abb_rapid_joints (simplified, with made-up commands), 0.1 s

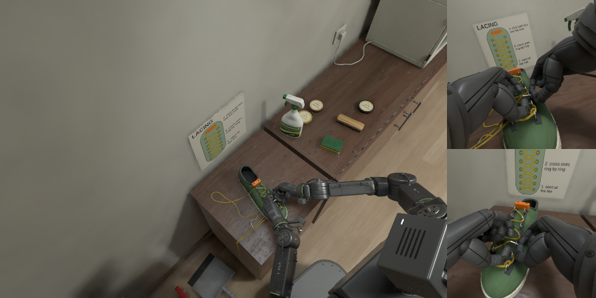R joints 28 37 -59 106 18 -38 81, 493 -23 71, 6 64 -77, 100 -1 7, 0, tips 14 32 91, 16 44 92, 6 37 56, -9 35 50, -18 34 45. L joints 9 20 -49 106 -35 -42 87, 494 -6 75, 49 -45 -75, -86 -14 -48, 7, tips 15 -24 91, 15 -52 91, 6 -36 63, -9 -34 56, -18 -33 50. Torso joints 779. Base. Camera 193 322 1295, 46 -22 -86, -59 -80 -10
T_ROB_R: MoveAbsJ [28.0,36.7,-59.3,106.2,18.2,-38.2,80.7], v10, fine, tool0;
T_ROB_R: g_MoveTo 0.0;
T_ROB_R: Set_thumb [14.4,32.2,90.6];
T_ROB_R: Set_index [15.8,43.9,91.8];
T_ROB_R: Set_middle [5.5,37.1,55.7];
T_ROB_R: Set_ring [-8.7,34.8,49.9];
T_ROB_R: Set_little [-18.1,34.3,45.1];
T_ROB_L: MoveAbsJ [8.6,19.8,-49.1,106.4,-34.9,-42.1,86.5], v10, fine, tool0;
T_ROB_L: g_MoveTo 7.4;
T_ROB_L: Set_thumb [14.7,-24.3,91.0];
T_ROB_L: Set_index [14.8,-52.4,91.3];
T_ROB_L: Set_middle [5.6,-36.3,62.5];
T_ROB_L: Set_ring [-8.5,-33.7,56.4];
T_ROB_L: Set_little [-18.2,-32.9,50.1];
Set_torso [779.4];
Set_base [0.0,0.0,0.0];

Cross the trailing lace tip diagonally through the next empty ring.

T_ROB_R: MoveAbsJ [35.0,38.6,-64.9,105.2,25.3,-39.2,73.2], v300, fine, tool0;
T_ROB_R: g_MoveTo 0.4;
T_ROB_R: Set_thumb [15.4,36.2,88.6];
T_ROB_R: Set_index [16.2,40.2,89.7];
T_ROB_R: Set_middle [5.5,37.6,55.4];
T_ROB_R: Set_ring [-8.5,35.6,49.2];
T_ROB_R: Set_little [-17.6,33.8,45.8];
T_ROB_L: MoveAbsJ [6.0,20.3,-47.6,107.8,-41.3,-39.2,89.0], v150, fine, tool0;
T_ROB_L: g_MoveTo 8.0;
T_ROB_L: Set_thumb [14.3,-24.9,91.0];
T_ROB_L: Set_index [14.4,-52.4,91.3];
T_ROB_L: Set_middle [5.6,-36.8,62.2];
T_ROB_L: Set_ring [-8.6,-33.8,56.7];
T_ROB_L: Set_little [-18.1,-32.9,50.1];
Set_base [0.0,0.1,0.0];
